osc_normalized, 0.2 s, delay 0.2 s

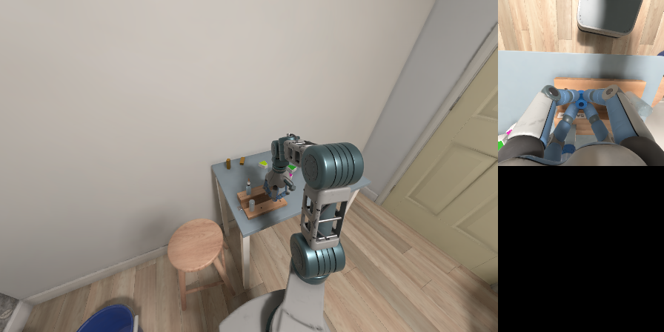R 515 -138 78, 0 0 -100, 58 82 0, 16, tips 0 -17 158, 18 0 157, 0 18 158, -18 0 157. Base. Camera 24 138 671, 76 -22 -60, -28 -96 0

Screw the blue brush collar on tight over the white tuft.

[0.038, 0.107, 0.201, 0.000, -0.004, 0.459, 0.98, 0.000, 0.000, 0.000, 0.000, 0.000, 0.000, 0.000, 0.000, 0.000, 0.000, 0.000, 0.000, 0.000, 0.000, 0.000]
